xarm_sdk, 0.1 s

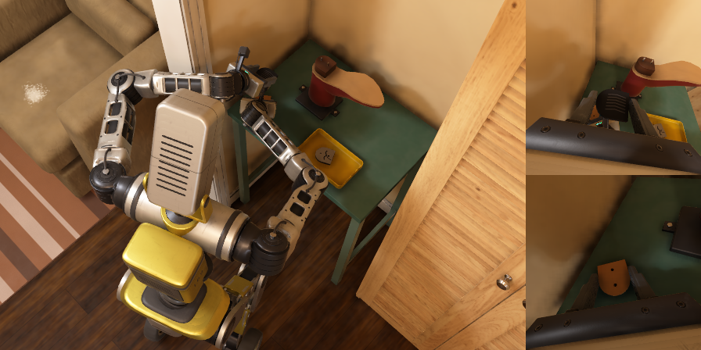R 611 58 767, 69 19 -70, 26 -96 0, 53. L 560 26 998, 78 -23 -59, -28 -96 0, 56. Base. Camera -377 -416 2399, 41 19 -89, 42 -91 -1
right.set_servo_cartesian([610.6, 58.0, 766.9, -180.0, -45.4, 15.3])
right.set_gripper_position(407)
left.set_servo_cartesian([559.8, 26.4, 998.2, 179.7, -53.9, -15.8])
left.set_gripper_position(434)
base.move(0.0, 0.0, 0.0)

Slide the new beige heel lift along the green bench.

right.set_servo_cartesian([600.1, 51.0, 772.2, -180.1, -45.0, 13.6])
right.set_gripper_position(331)
left.set_servo_cartesian([559.7, 26.3, 998.3, 179.7, -53.9, -15.8])
left.set_gripper_position(356)
